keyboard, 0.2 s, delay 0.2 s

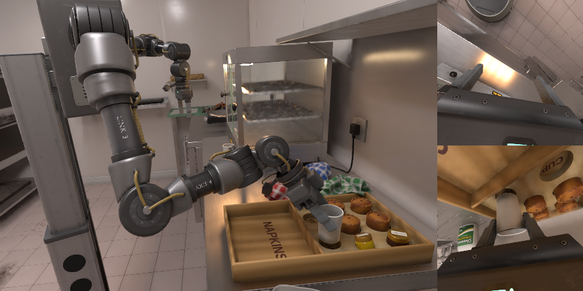R 235 365 542, 61 77 -21, 33 0 94, 55. L -179 231 1284, 0 100 0, -43 0 90, 110. Base. Camera 456, -2 30 95, 100 7 0

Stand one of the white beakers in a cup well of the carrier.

R> f1 x1
